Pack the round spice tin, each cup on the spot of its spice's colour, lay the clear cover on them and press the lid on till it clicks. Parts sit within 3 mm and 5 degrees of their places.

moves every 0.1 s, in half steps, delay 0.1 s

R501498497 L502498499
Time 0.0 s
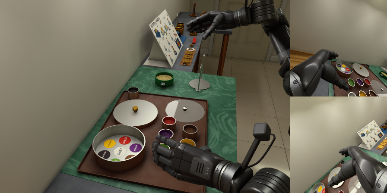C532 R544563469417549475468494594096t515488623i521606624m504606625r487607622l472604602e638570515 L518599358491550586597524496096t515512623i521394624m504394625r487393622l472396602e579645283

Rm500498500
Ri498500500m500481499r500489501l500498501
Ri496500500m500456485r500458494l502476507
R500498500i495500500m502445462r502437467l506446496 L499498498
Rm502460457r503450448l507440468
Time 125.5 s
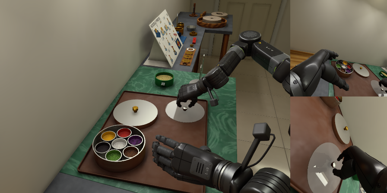C532 R542655480501591542400500503017t515524625i515569626m506543574r490540567l479539560e616594518 L518599358491550586597524496096t515512623i521394624m504394625r487393622l472396602e579645283

R502506499
hold
hold
hold
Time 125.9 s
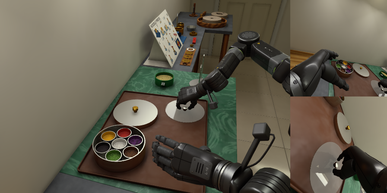C532 R542658480501590543400500503017t515524625i515569626m506543574r490540567l479539560e616595518 L518599358491550586597524496096t515512623i521394624m504394625r487393622l472396602e579645283

hold
hold
R501498497
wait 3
Rt500506500i500494500
R502500499i501489500
Rt500506500i500494500
Rt500505500i500494500
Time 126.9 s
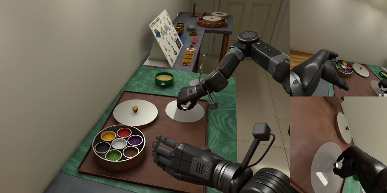C532 R542658480501590543400500503010t515528625i516563626m506543574r490540567l479539560e615595518 L518599358491550586597524496096t515512623i521394624m504394625r487393622l472396602e579645283

Rt501509497i501490497r500500499l500500499
Rt503526490i505473488m501500497r500500497l500500497
Rt505539481i508462478l501500497
R502494499t505539481m500500497r500500497
R501482497t506542478i509461477m500500497r500500497l501501497
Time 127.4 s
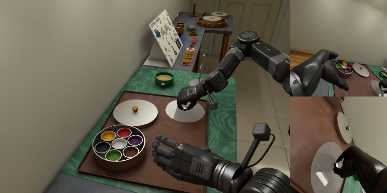C532 R542658480502591543400500503007t515530624i516560625m506543572r490540564l479539558e615595518 L518599358491550586597524496096t515512623i521394624m504394625r487393622l472396602e579645283

R501464497m500500497r500500497
R501442497500496500500t505539480i508463478m500500497r500500497l500500498
R499424498501494502500t504536483i507464480m500500497r500500497l500500498
R492412490501488502500t504533485i507466483m500500497l500500498
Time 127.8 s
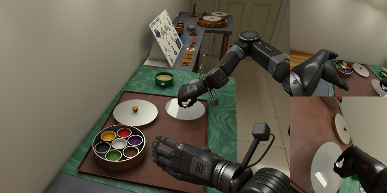C532 R542653480501591542400500503006t515531624i515561625m507544569r490540561l479540555e617594518 L518599358491550586597524496096t515512623i521394624m504394625r487393622l472396602e579645283

R481410477500484500500t503531486i506468484m500500497r500501497l500501498
R459428457500482500500t503530487i505470485m500500497l500501498e460458482
R440454438500482500500t503528488i505471486e432446471
R426480429500482500500t503527489i505472487m500501498r500501499l500501499e416452462
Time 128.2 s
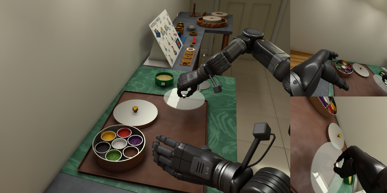C532 R538637476497591542400500493006t515531624i516561626m507544565r490541557l478541552e616590517 L518599359491550586597524496096t515512623i521394624m504394625r487393622l472396602e579645283

R423494425500482500500
R425500425500482500500t504528488i505471486r499501499
R427500426501480502500t504529488r499501499
R427498424501480502500t504530487i506469485
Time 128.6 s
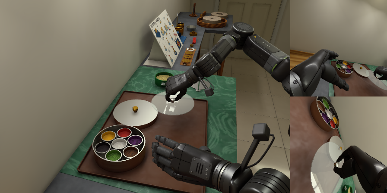C532 R523636462493591542402500482007t515531624i515561625m507545563r490542556l478542551e599582509 L518599358491550586597524496096t515512623i521394624m504394625r487393622l472396602e579645283

R425500427500482500500t504532486i507468484r500501500e430484446
R425500427498482501500t504533485i507467483e433486441
R425500427499482503500
R427500426499480503500
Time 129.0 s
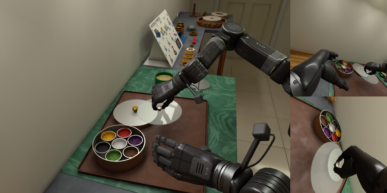C532 R508636448488591541405501469007t515531624i515561625m507545563r490543556l478542551e585579498 L518599358491550586597524496096t515512623i521394624m504394625r487393622l472396602e579645283

R425498427501482502500
R424498429500482500500
R425498427500482500500e448504429
R426500429499480503500e451508428
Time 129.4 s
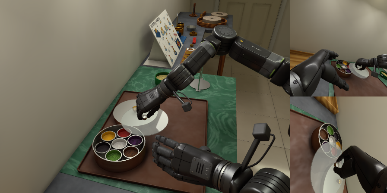C532 R493636434483590539409501458007t515531624i515561625m507545563r490543556l478542551e573579486 L518599358491550586597524496096t515512623i521394624m504394625r487393622l472396602e579645282

R427500430499482503500
R434504439499484503500
R443502446501488502500
R458502460501492502500
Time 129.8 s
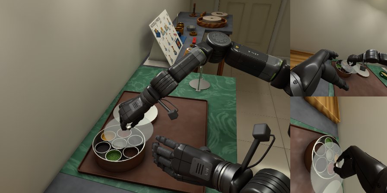C532 R479637420478591536415500448007t515531624i515561625m507545563r490543556l478542551e564582472 L518599358491550586597524496096t515512623i521394624m504394625r487393622l472396602e579645282

R471502472
R487500488
R496498495
hold
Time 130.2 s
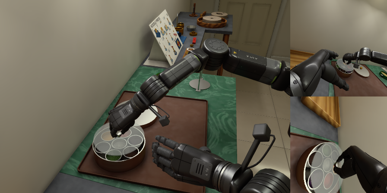C532 R472638414477590536417500445007t515531624i515561625m507545563r490543556l478542551e560584464 L518599358491550586597524496096t515512623i521394624m504394625r487393622l472396602e579645282

R503498501
hold
hold
hold
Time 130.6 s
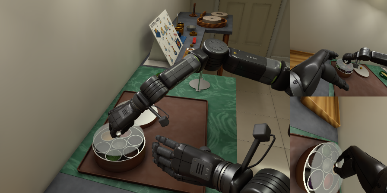C532 R472638413476590536417500445007t515531624i515561625m507545563r490543556l478542551e560584464 L518599358491550586597524496096t515512623i521394624m504394625r487393622l472396602e579645282

hold
R504496505
hold
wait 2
R501508502498500501500
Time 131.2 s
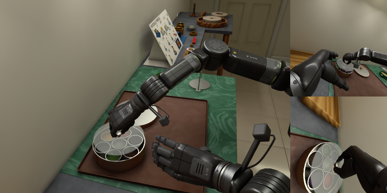C532 R472638414476590536417500445007t515531624i515561625m507545563r490543556l478542551e561584464 L518599358491550586597524496096t515512623i521394624m504394625r487393622l472396602e579645282

R501520504t504532486
R501528504499500503500
R501526504
R503522501
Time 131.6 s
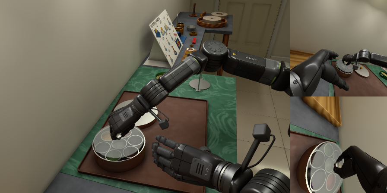C532 R472642414475590535417499445007t515531624i515561625m507545563r490543556l478542551e560586465 L518599358491550586597524496096t515512623i521394624m504394625r487393622l472396602e579645282

R503520501e499504496
R503516501
R503510501
hold
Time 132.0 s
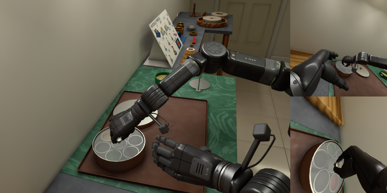C532 R472646414475590535417499445007t515531624i515561625m507545563r490543556l478542551e560588464 L518599358491550586597524496096t515512623i521394624m504394625r487393622l472396602e579645282

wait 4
Rt501517495i503483494
R503496501t500499500i500499500
Ri500501500
R503492501t500499500i500501500
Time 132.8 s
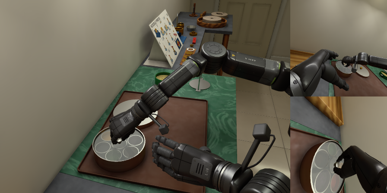C532 R472647414475590535417499445009t515529624i515562626m507545563r490543556l478542551e560588464 L518599358491550586597524496096t515512623i521394624m504394625r487393622l472396602e579645282

R503474503t500499500i500502500
R505452507t500498500i500502500
R509448526498494501500t500493499i499508499m500499504r500499502l501498502
R514460550500486500500t500494500r500498506l501497503
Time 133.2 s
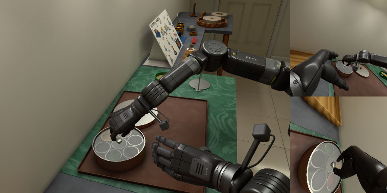C532 R472641415475590535417498445013t515527624i515565626m507545563r490543556l478542551e561586465 L518599358491550586597524496096t515512623i521394624m504394625r487393622l472396602e579645282

R520478580500476500500i500506500m500498505r500499505l500498505
R525492600500470500500i500502500m500500506r500499503e542508589
R528500615499466498500m500500506r500500502l501499503e553514596
R530502615499464498500m500501505r500500502l501500502
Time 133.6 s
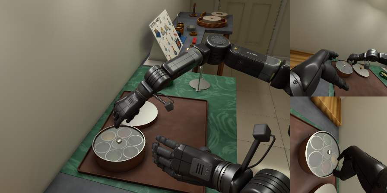C532 R475638430470590530427498432021t515521624i515572625m507543570r490541562l478539556e567585478 L518599358491550586597524496096t515512623i521394624m504394625r487393622l472396602e579645282

R529502613500464500500r500500502
R529504613502464499500r500500502l500500502
R527506611502464499500r500500502
R527510607502466499500l500500501
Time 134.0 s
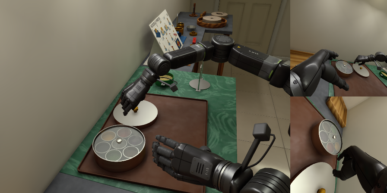C532 R480638452464591523445499417021t515521624i515572625m507544574r490541564l479539559e578591495 L518599358491550586597524496096t515512623i521394624m504394625r487393622l472396602e579645282

R524520593502470499500r500499501l500501501
R520524576500474500500e523526522
R514528552
R508524535502492499500
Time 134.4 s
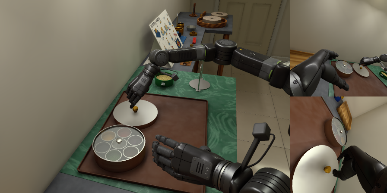C532 R484643468461591515462499408021t515521624i515572625m507544574r490540566l478539560e585598502 L518599358491550586597524496096t515512623i521394624m504394625r487393622l472396602e579645282

R506514517502498499500
hold
hold
hold
hold
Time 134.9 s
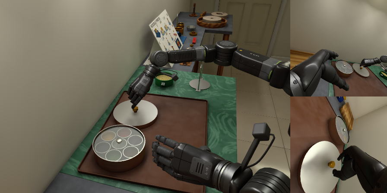C532 R485646472461591515463499407021t515521624i515572625m507544574r490540566l478539560e586600503 L518599358491550586597524496096t515512623i521394624m504394625r487393622l472396602e579645282

hold
hold
R501496496
hold
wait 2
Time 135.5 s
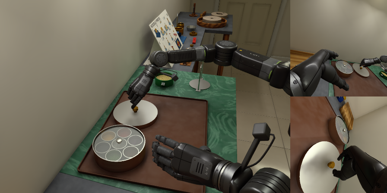C532 R485645471461591515463500407021t515521624i515572625m507544574r490540566l478539560e586600503 L518599358491550586597524496096t515512623i521394624m504394625r487393622l472396602e579645282

R502510499
R500522500
R500530500
R502526499
R504516499
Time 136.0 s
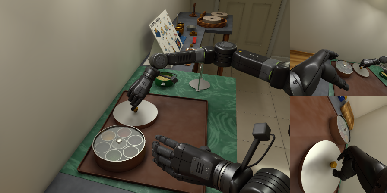C532 R485649472461591515463500407021t515521624i515572625m507544574r490540566l478539560e585601503 L518599358491550586597524496096t515512623i521394624m504394625r487393622l472396602e579645282

hold
hold
hold
R502498499t500505500i500496500
R502500499
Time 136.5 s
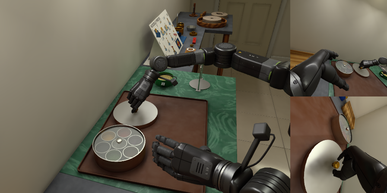C532 R485651472461591515463500407021t515521624i515572625m507544574r490540566l478539560e586602503 L518599358491550586597524496096t515512623i521394624m504394625r487393622l472396602e579645282

Ri500496500
Rt500504500i500496500
Rt500504500i500496500
Rt500499500i500495500
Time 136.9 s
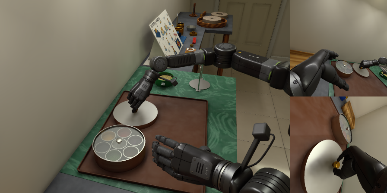C532 R485652472461591515463500407014t515526624i515567625m507544574r490540566l478539560e586602503 L518599358491550586597524496096t515512623i521394624m504394625r487393622l472396602e579645282

Ri500495500
R501494497t501517495i502485495m500500499r500500499l501500499
R502482499t504534487i506470486m500500497r500500497l501500497
R502464499t506545478i509461477
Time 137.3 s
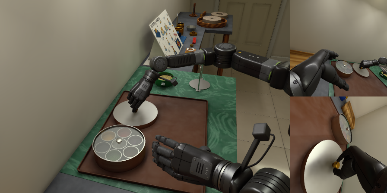C532 R485652471461591515463500407012t515527624i515563625m507544574r490540566l479539560e586602503 L518599358491550586597524496096t515512623i521394624m504394625r487393622l472396602e579645282

R502438499501498502500m500500497r500500497l501500497
R502420495502494499500i508461477m500500497r500500497e491466493
R498406482500490500500m500500497l500500498e486460486
R494408460500486500500m500500497r500500497l500500498
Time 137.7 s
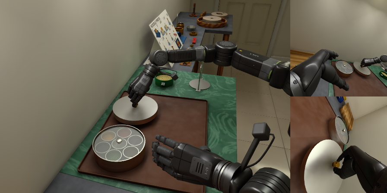C532 R485643472460591515464500407009t515529624i515563625m507544570r490540562l479539556e585599503 L518599359491550586597524496096t515512623i521394624m504394625r487393622l472396602e579645282

R487432433500482500500
R483464409502482499500m500500497r500501497l500501498
R478490395502482499500
R477496392500484500500m500500497l500501498e451494445
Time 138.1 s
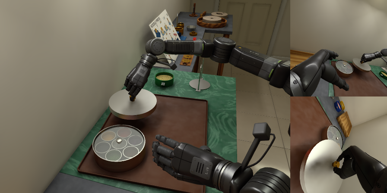C532 R482630460459591511475500403009t515529624i516563625m507544567r490540559l479540554e579594497 L518599358491550586597524496096t515512623i521394624m504394625r487393622l472396602e579645282

R478500391500484500500e454494442
R479500393501484502500m500501498r499501499l500501499e453496438
R480500395501482502500e453502432
R480502397500482500500e455504427
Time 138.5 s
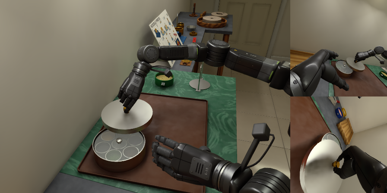C532 R478630439459591507485501401009t515529624i516563625m507544563r490541557l478541552e570593486 L518599358491550586597524496096t515512623i521394624m504394625r487393622l472396602e579645282

R480504401498484501500r500502499l500501499e459504425
R483508415498488501500
R488506436
R495506455
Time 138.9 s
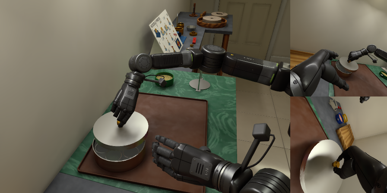C532 R473632420458591502496500400010t515529624i516563625m507545563r490543556l478542551e562593473 L518599358491550586597524496096t515512623i521394624m504394625r487393622l472396602e579645282

R498502477501500502500
hold
hold
R503496501
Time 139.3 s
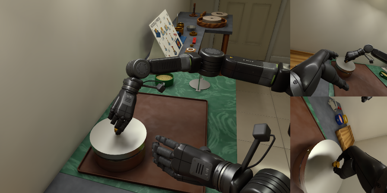C532 R472633414458591502497501400010t515529624i516563625m507545563r490543556l478542551e561594468 L518599358491550586597524496096t515512623i521394624m504394625r487393622l472396602e579645282

hold
hold
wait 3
R503496503
hold
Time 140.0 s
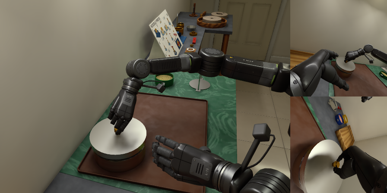C532 R472633414458591502497500400010t515529624i516563625m507545563r490543556l478542551e561594468 L518599358491550586597524496096t515512623i521394624m504394625r487393622l472396602e579645282

hold
hold
R505508502
R503518503498500501500
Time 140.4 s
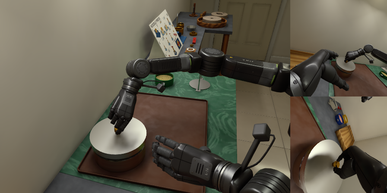C532 R472633415458591502497500400010t515529624i516563625m507545563r490543556l478542551e561594468 L518599358491550586597524496096t515512623i521394624m504394625r487393622l472396602e579645282

R503522503
R503518503496500501500
R503512501498500501500
R503510501
